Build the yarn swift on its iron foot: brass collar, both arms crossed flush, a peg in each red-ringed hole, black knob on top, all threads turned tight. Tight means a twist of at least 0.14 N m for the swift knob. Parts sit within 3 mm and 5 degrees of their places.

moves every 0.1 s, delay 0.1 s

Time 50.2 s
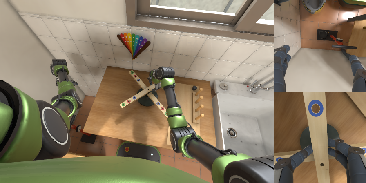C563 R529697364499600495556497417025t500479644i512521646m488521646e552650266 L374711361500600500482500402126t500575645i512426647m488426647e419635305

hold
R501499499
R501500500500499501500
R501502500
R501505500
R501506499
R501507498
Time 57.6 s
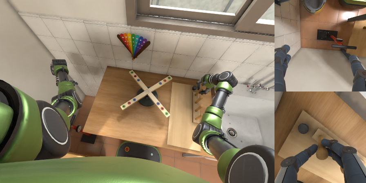C563 R615700358500600500551500414008t500487646i512510647m488515647e578646269 L374711361500600500482500402126t500575645i512426647m488426647e419635305

R497473501498498499500t500514494
R491466502498496499500t500514494m500488495
R476461508499492499500i500491496
R459461514500488499500m500487495
R443465521500484500500
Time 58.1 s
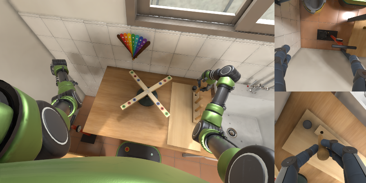C563 R612691359501600497554497416006t500489645i512510646m488515647e578645271 L373711361500600500482500402126t500575645i512426647m488426647e419635305

R433472525500480500500
R427478526500478500500t500515493i500490496m500486494
R424483527500476500500
R424487527500476501500
R424490527500477501500
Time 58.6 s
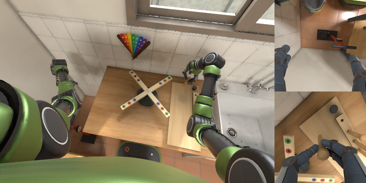C563 R584679370503600498576496435006t500490645i512510646m488515647e572643278 L374711361500600500482500402126t500575645i512426647m488426647e419635305

R427494526500479501500
R431497524500482501500
R445503519500487501500
R460507514500491501500
R477507507
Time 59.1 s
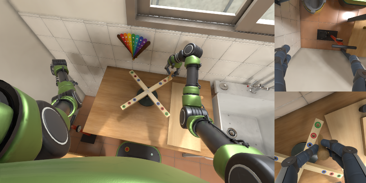C563 R557678380503600498590496456005t500490645i512510646m488515647e564639287 L374711360500600500482500402126t500575645i512426647m488426647e419635305

R489504503
hold
R500500499501500500500
hold
hold
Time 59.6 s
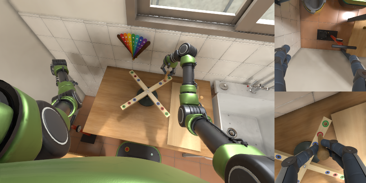C563 R553680381503600498591497459005t500490645i512510646m488515647e561637289 L374711360500600500482500402126t500575645i512426647m488426647e419635305

R501502500499500499500
R501504502498500498500
R501507502
R500510501
R500511499
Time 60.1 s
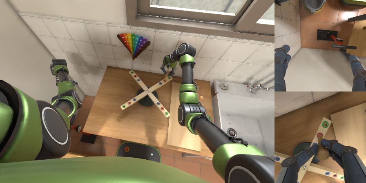C563 R553681382505600497591495459005t500490645i512510646m488515647e561637290 L374711360500600500482500402126t500575645i512426647m488426647e419635305

R500511499
R501508498
hold
hold
hold
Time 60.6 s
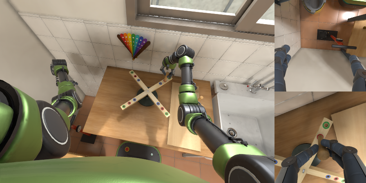C563 R553685382505600497591494459005t500490645i512510646m488515647e561637290 L374711360500600500482500402126t500575645i512426647m488426647e419635305

hold
Rt500507497i500495498m500492497
Rt500499500i500499500m500499500
Rt500498500i500502500m500501500
Rt500498500i500503500m500503500
Rt500497500i500504500m500504500
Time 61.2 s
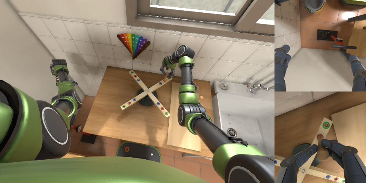C563 R553685382505600497591494459009t500487645i512511646m488516647e561637290 L374711360500600500482500402126t500575645i512426647m488426647e419635305

Rt500492500i500510500m500508500
Rt500483500i500518500m500515500
R500498499i500515500m500511499
R501490499m500506499
R501480499
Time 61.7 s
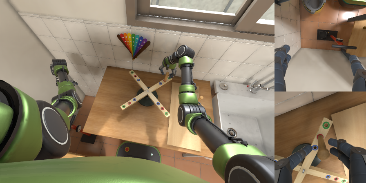C563 R553685382505600497591494459040t500472645i512527647m488529647e561637290 L374711360500600500482500402126t500575645i512426647m488426647e419635305

R502468498500501500500
R505460496500503500500
R516455488500506501500
R531455478500510501500
R547467467500514501500
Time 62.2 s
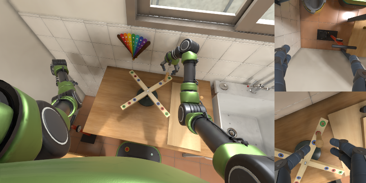C563 R555672380504600497589495455043t500469645i512529647m488529646e562636291 L374711360500600500482500402126t500575645i512426647m488426647e419635305

R558484459501516501500
R564501455501518501500
R566513454501520501500
R565520454501521501500
R565524455501521501500
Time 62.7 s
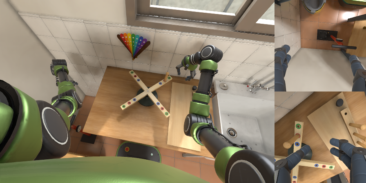C563 R578668365502600498577497436043t500469645i512529647m488529646e568643279 L374711361500600500482500402126t500575645i512426647m488426647e419635305

R564526455501520501500
R563528456502519501500
R559530458501517500500
R554530462501514500500
R541528470501510500500
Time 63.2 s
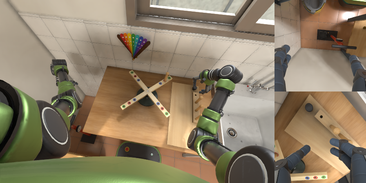C563 R602679349500600500557500418043t500469645i512529647m488529646e573649264 L374711361500600500482500402126t500575645i512426647m488426647e419635305

R529524479501507500500
R516516488
hold
hold
hold
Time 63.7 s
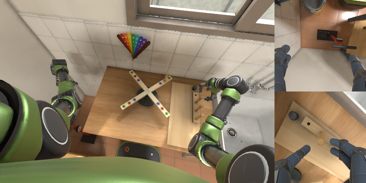C563 R612686342499600500551501414043t500469645i512529647m488529646e573651258 L374711361500600500482500402126t500575645i512426647m488426647e419635305

hold
R500509499t500504500i500496500m500497500
R500518498i500495500m500496500
R499526498t500504500
R500529498t500504500i500495500m500496500
R500529499t500504500i500495500m500496500
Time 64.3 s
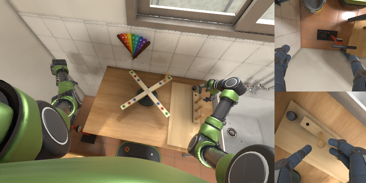C563 R612691342500600500551500414036t500473645i512525646m488526646e573651257 L374711361500600500482500402126t500575645i512426647m488426647e419635305

R500526499t500504500i500495500m500496500
R500518499t500504500i500495500m500496500
Rt500504500i500495500m500496500
Rt500504500i500495500m500496500
Rt500504500i500495500m500496500
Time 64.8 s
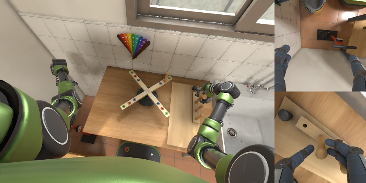C563 R611700342500600500551500414024t500479645i512519647m488521646e572652256 L374711361500600500482500402126t500575645i512426647m488426647e419635305

Rt500504500i500495500m500496500
Rt500504500i500495500m500496500
Rt500504500i500495500m500496500
Rt500504500i500495500m500496500
Rt500504500i500495500m500496500
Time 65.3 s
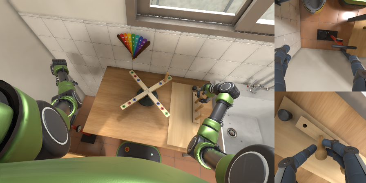C563 R611700342500600500551501414012t500484645i512512647m488515646e572652256 L374711361500600500482500402126t500575645i512426647m488426647e419635305

Rt500499500i500495500m500501500
Rt500501500i500497500m500499500
Rt500506498i500496498m500496499
R500493499498500499500t500512495i500492496m500492497
R500484499497500498500t500512495m500491497
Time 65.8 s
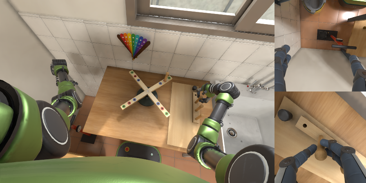C563 R611700342500600500551501414009t500485646i512508647m488514647e572652256 L374711361500600500482500402126t500575645i512426647m488426647e419635305

R495472499497498498500i500492496m500490496
R488464499498496499500m500489496
R470461497499492499500t500510496i500496498
R450462496499489500500m500488496
R432468494500485500500t500511496m500487495
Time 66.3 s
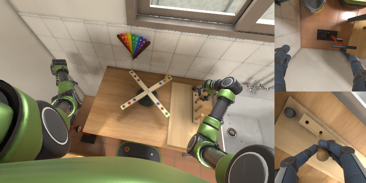C563 R608690342502600498554497416004t500488644i512504645m488514647e571652257 L374711361500600500482500402126t500575645i512426647m488426647e419635305

R422475493500482500500t500512495i500495498m500486494
R417482493500479500500t500513494i500494498m500484494
R415486493500477501500m500484493
R414489493500476501500
R414491493500475501500
